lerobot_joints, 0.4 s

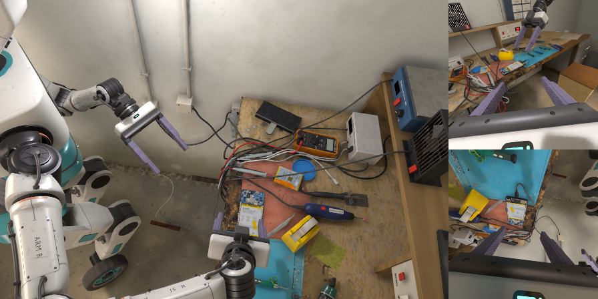R joints 68 108 -78 90 -41 64 104, 385 -528 882, 49 47 -73, -70 72 -1, 96. L joints 21 -8 -52 112 -148 66 -14, 337 -258 877, 19 -89 -41, -98 -20 0, 100. Torso joints 263. Camera 154 -689 1677, 35 39 -85, 80 -60 6
{"right_j1.pos": 67.6, "right_j2.pos": 107.6, "right_j3.pos": -78.3, "right_j4.pos": 90.1, "right_j5.pos": -41.2, "right_j6.pos": 63.5, "right_j7.pos": 104.4, "right_grip.pos": 75, "left_j1.pos": 20.6, "left_j2.pos": -7.7, "left_j3.pos": -52.1, "left_j4.pos": 112.0, "left_j5.pos": -147.9, "left_j6.pos": 65.7, "left_j7.pos": -13.9, "left_grip.pos": 78, "t1.pos": 262.5}

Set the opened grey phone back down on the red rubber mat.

{"right_j1.pos": 67.6, "right_j2.pos": 107.6, "right_j3.pos": -78.2, "right_j4.pos": 89.7, "right_j5.pos": -41.0, "right_j6.pos": 64.1, "right_j7.pos": 104.2, "right_grip.pos": 75, "left_j1.pos": 20.6, "left_j2.pos": -7.7, "left_j3.pos": -52.1, "left_j4.pos": 112.0, "left_j5.pos": -148.0, "left_j6.pos": 65.7, "left_j7.pos": -13.9, "left_grip.pos": 78, "t1.pos": 262.5}
